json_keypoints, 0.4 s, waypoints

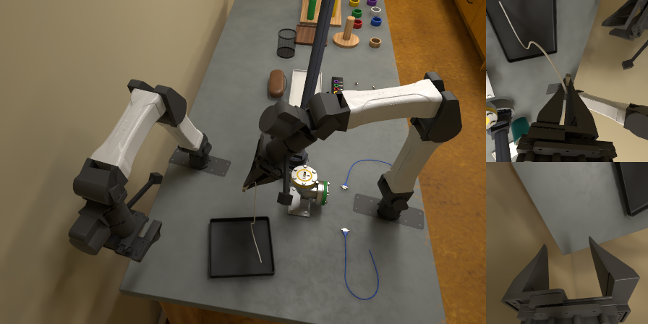R 398 -294 115, -1 5 -100, 1 100 5, 75. L 253 -73 216, 12 -60 -79, 14 -77 62, 6. Camera 731 72 882, -62 -20 -76, -32 95 0
{"right": {"points": [399.3, -300.4, 234.7, 397.2, -341.8, 112.5, 398.5, -246.9, 117.2]}, "left": {"points": [238.9, -0.7, 310.3, 255.4, -83.3, 223.8, 251.6, -63.0, 207.7]}}

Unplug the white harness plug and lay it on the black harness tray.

{"right": {"points": [399.3, -300.3, 234.7, 397.2, -341.7, 112.5, 398.5, -246.8, 117.3]}, "left": {"points": [263.4, -39.6, 253.1, 278.0, -118.9, 163.7, 275.3, -103.2, 151.6]}}
